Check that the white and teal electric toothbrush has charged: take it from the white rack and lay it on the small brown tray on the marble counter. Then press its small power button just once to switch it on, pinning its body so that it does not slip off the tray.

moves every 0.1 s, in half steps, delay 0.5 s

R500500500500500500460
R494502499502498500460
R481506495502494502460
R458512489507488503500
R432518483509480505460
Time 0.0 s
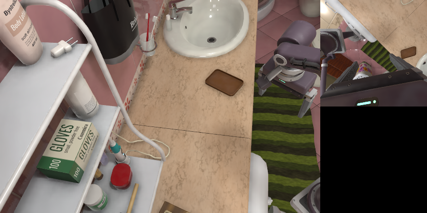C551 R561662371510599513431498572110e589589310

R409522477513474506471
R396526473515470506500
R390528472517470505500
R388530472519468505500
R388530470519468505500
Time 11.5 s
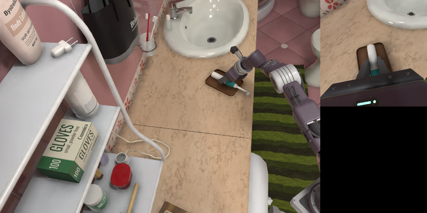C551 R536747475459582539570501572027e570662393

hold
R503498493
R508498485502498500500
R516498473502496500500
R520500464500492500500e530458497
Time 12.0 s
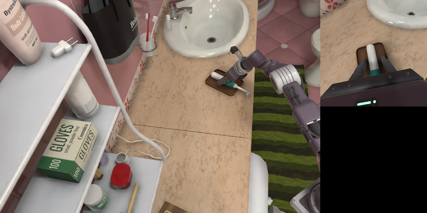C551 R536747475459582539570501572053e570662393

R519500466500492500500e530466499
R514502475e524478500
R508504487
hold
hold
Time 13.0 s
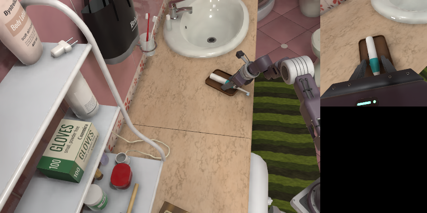C551 R541747468457582538566500575053e576653392

hold
hold
hold
hold
R500500500500500500493
R500500500500500500504
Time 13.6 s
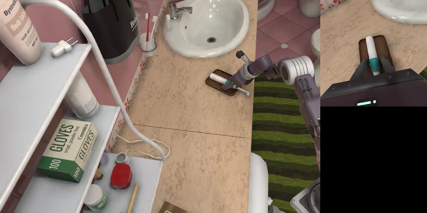C551 R541747468457582538566500575031e576653393

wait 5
R500500500500500500524
hold
hold
hold
R500494500
R502484498500502500500
R503462493
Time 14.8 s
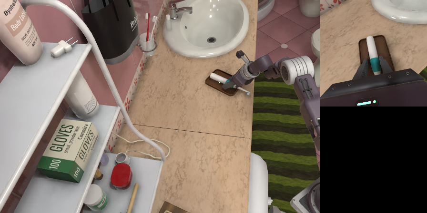C551 R541747468457582538566500575054e576653393

R506440489
R507420481
R505414467
R500414453
R494416440
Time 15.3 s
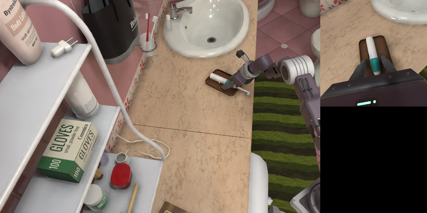C551 R541745467457582538566500575054e576650392

R492432442
R493452457
R496474474
R498488488
hold
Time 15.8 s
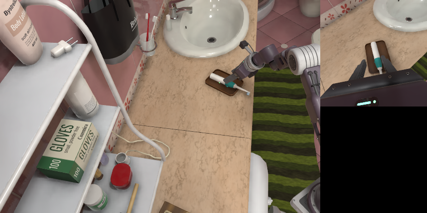C551 R542726460457582539567499575054e576630383

hold
hold
hold
hold
hold
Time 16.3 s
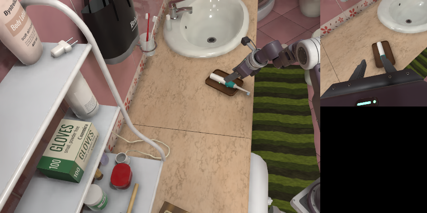C551 R541717452457582539567499575054e576622378

hold
hold
hold
hold
hold
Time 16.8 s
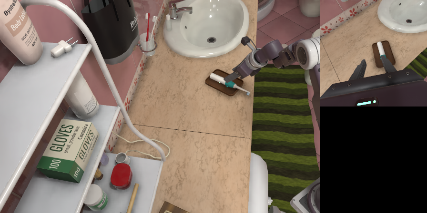C551 R541717452457582538566500575054e576622378

hold
hold
hold
hold
hold
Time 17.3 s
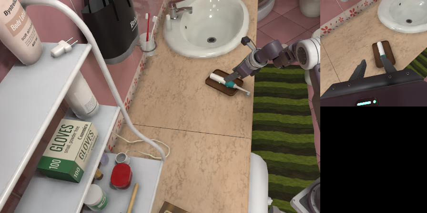C551 R541717452457582538566500575054e576622378

done
